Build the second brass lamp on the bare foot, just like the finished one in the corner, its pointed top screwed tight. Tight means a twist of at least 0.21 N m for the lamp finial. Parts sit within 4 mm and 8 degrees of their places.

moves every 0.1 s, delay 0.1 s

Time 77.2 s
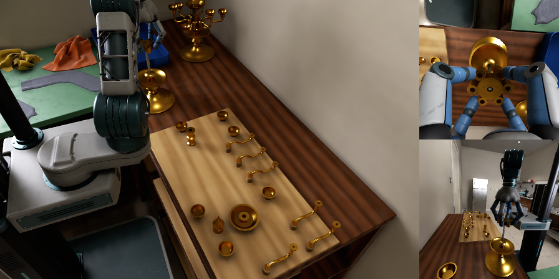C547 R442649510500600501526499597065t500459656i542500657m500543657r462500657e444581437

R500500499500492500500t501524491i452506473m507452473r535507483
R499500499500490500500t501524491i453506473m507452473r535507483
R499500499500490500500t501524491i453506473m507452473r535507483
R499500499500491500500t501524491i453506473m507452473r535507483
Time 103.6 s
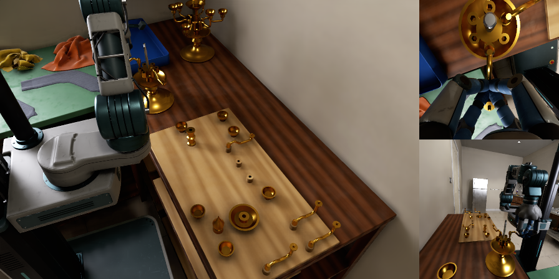C547 R416665507497600499436498423001t500490656i510500656m500510655r490500655e435583439

hold
R501501500
R500503500500500499500
R500505501500500498500
R499505501
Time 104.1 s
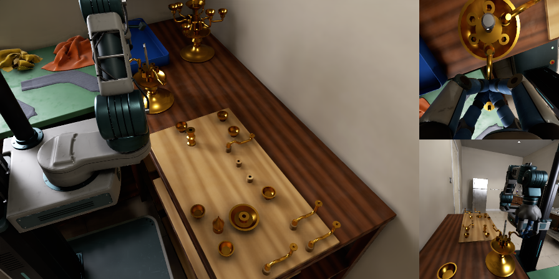C547 R416666507498600499436498423001t500490656i510500656m500510655r490500655e435584440

R499505500500500499500
R500505500
R500505500
R500505500
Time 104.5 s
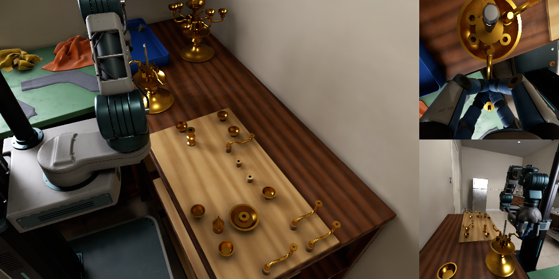C547 R416668507499600499436499423000t500490656i510500656m500510655r490500655e434584440

R500504500
R500504500
R500505500
R500505499
